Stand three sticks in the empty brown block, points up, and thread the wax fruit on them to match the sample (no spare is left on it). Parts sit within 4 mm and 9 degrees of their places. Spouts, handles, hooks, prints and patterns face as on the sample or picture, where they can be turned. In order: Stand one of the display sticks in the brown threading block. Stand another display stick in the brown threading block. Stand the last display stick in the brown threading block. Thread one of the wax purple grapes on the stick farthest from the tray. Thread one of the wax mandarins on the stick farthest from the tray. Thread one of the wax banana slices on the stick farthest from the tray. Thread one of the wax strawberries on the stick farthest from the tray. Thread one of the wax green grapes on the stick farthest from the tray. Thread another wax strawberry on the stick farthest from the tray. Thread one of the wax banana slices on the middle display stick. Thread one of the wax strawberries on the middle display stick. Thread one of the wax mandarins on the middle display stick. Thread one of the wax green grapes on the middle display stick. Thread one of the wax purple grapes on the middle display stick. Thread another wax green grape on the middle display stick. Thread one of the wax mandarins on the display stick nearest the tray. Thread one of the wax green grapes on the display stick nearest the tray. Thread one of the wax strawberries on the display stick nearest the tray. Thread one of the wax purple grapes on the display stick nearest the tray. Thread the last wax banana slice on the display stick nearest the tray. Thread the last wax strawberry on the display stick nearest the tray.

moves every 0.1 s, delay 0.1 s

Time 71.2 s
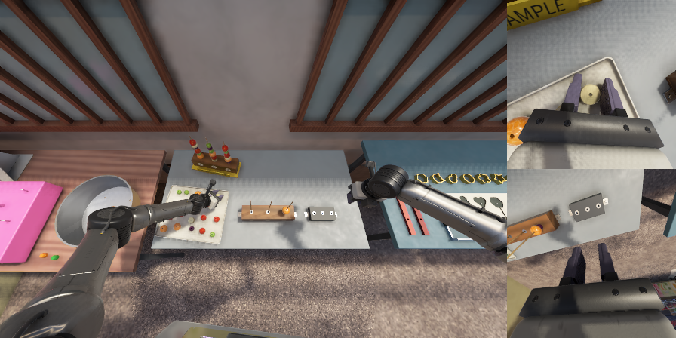C563 R598656300500600500600500493024e646582240 L454728322540578549577500437031e399628264 E506564

hold
L500500500500500500495
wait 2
L500490501
L501479500
L503468497500499500500
L509462491500498500500
L520465481500496500500
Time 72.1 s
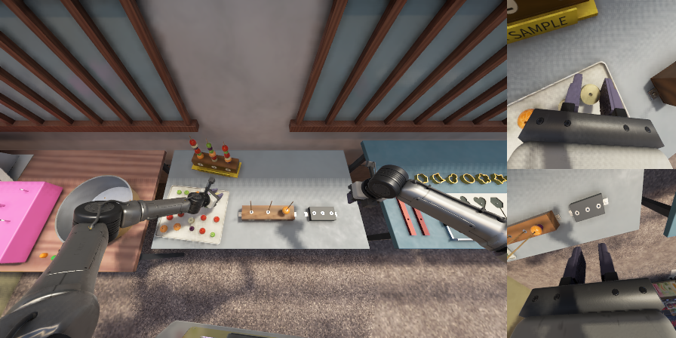C563 R598656300500600500600500493024e646582240 L455718321539578549578500438031e394622267 E506564

L529472472500494500500
L535476467500492500500
L536477466500492500500
L535477467500492500500
L535477467500492500500
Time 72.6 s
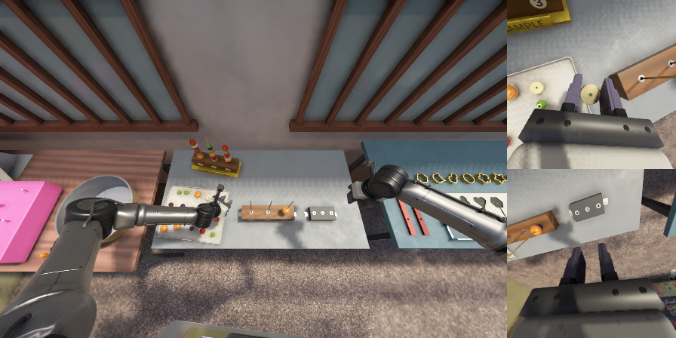C563 R598656300500600500600500493024e646582240 L472702306532578554585500448031e392618269 E506564

L536477467500492500500
L536477468500492500500
L538476472500492500500
L539475476500492500500
L541473481500491500500
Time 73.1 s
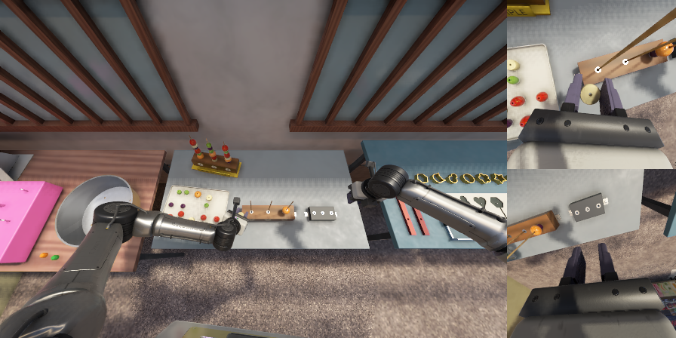C563 R598656300500600500600500493024e646582240 L493689289524578558592500462031e402627268 E506564

L543472486500491500500
L544471493500491500500
L545471498500491500500
L545471503500492500500
L545471507500492500500
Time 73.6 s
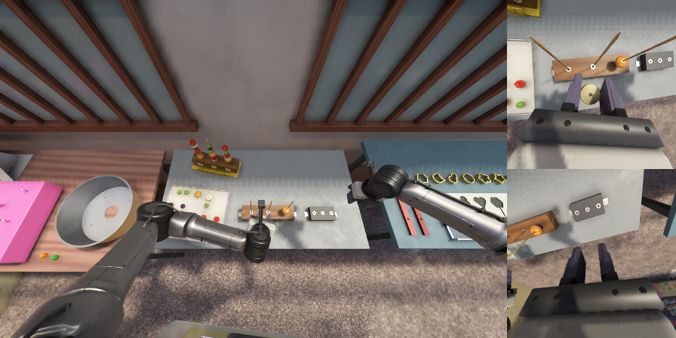C563 R598656300500600500600500493024e646582240 L516674285514578561597500478031e427635271 E506564

L544471509500492500500
L542471509500492500500
L537475508500493500500
L529481506500495500500
L518490504501497500500
